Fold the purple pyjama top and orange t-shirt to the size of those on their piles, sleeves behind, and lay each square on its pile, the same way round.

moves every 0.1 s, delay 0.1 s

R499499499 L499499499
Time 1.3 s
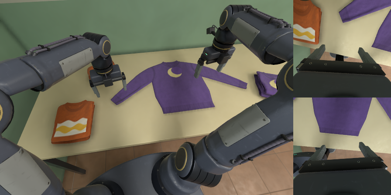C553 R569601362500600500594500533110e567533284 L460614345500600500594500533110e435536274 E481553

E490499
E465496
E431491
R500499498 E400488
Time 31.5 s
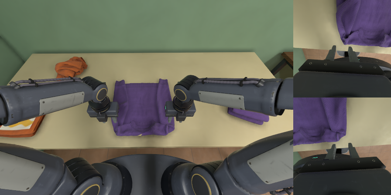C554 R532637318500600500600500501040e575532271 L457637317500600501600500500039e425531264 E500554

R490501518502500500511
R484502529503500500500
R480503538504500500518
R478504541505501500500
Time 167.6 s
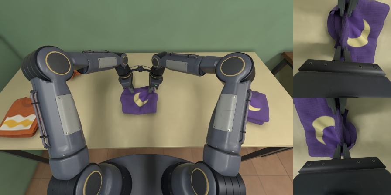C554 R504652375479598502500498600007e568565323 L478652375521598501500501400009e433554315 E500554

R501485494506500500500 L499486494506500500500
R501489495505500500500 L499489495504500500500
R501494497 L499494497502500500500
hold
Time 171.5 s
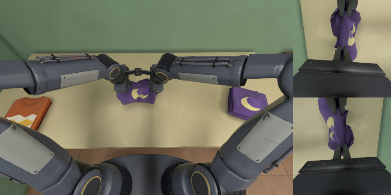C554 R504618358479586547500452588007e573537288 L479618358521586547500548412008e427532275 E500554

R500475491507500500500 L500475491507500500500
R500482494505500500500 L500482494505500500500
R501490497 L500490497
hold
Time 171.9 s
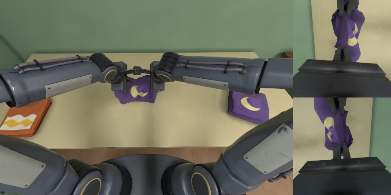C554 R504612356479583552500447585006e574534281 L479612356521583552500553415008e424531268 E500554

hold
hold
hold
hold
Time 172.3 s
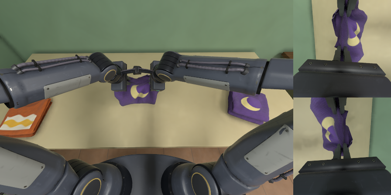C554 R504612356479583551500447585006e574534281 L479612356521583552500553415008e424531268 E500554

B500498500
B500492500
L501499499 B500483500
L502499499501500501500 B500473500
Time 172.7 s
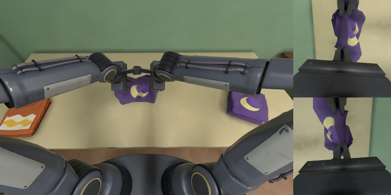C554 R505612356479583551500447585006e573534281 L479612356521583552500553415008e424531268 E500554

R503499499501500500500 B499464500
R502499499 B499456500
B499449500
B499441500
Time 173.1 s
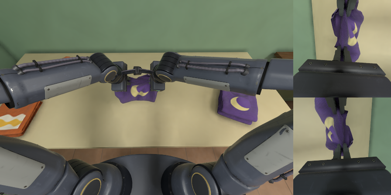C554 R505612356480583552500447585006e574534281 L479612356521583552499553416008e425531268 E500554

B499436500
B499432500
B499430500
B499429500
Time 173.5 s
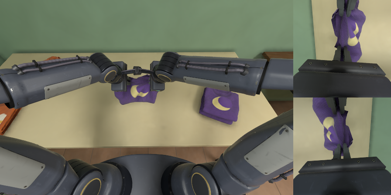C554 R504612356479583552500447585006e573534281 L479612356520583552499553415008e424531268 E500554

L500499499 B499429500
B499432500
B499433500
B499438500
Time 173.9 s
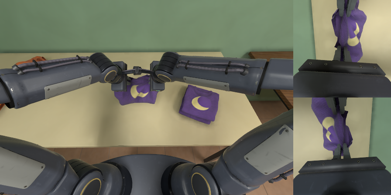C554 R504612356479583552500447585006e573534281 L479612356520583552499553415008e424531268 E500554

B499443500
B499450500
B499458500
B499465500
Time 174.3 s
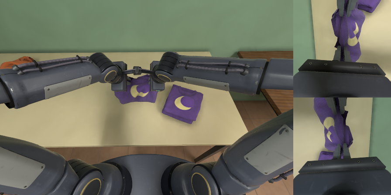C554 R504612356479583552500447585006e571534281 L478612356520583552499553415008e422531268 E500554

B500475500
B500485500
hold
hold
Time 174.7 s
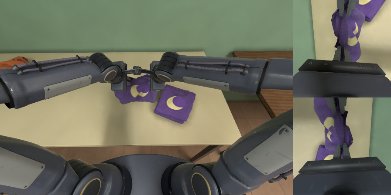C554 R504612356479583552500447585006e573534281 L478612356520583552499553415008e424531268 E500554

hold
hold
hold
hold
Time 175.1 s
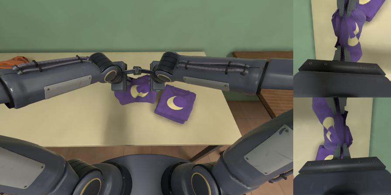C554 R504612356479583552500447585006e573534281 L479612356520583552499553415008e424531268 E500554

hold
hold
hold
hold
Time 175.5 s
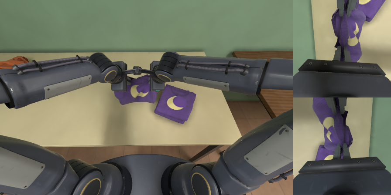C554 R504612356479583552500447585006e574534281 L479612356520583552499553415008e424531268 E500554

hold
hold
hold
hold
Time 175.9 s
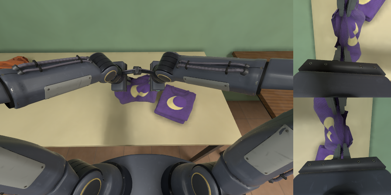C554 R504612356479583552500447585006e574534281 L479612356520583552499553415008e424531268 E500554

hold
hold
hold
hold
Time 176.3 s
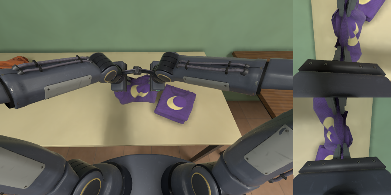C554 R504612356479583552500447585006e574534281 L479612356520583552499553415008e424531268 E500554

hold
hold
hold
hold
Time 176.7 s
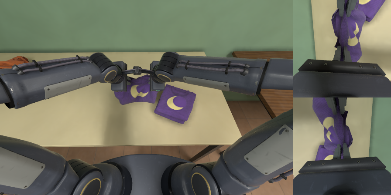C554 R504612356479583552500447585006e574534281 L479612356520583552499553415008e424531268 E500554

R506496496500502500500 L506495498500502500500
R513491493500504500500 L513491497500504500500
R521487489500507500500 L521487495500506500500
R527485486500508500500 L527485493500508500500
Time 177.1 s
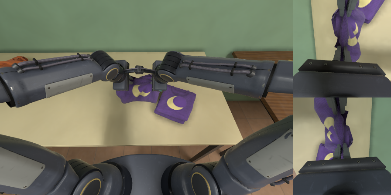C554 R509609354482583553504447585006e575533275 L483609355523583551495553415008e425531268 E500554

R530487484500509500500 L530486492500509500500
R530490483500510500500 L531490492501510499500
R529495483500509500500 L530495491500509500500
R529498482499508500500 L529497490499508500500
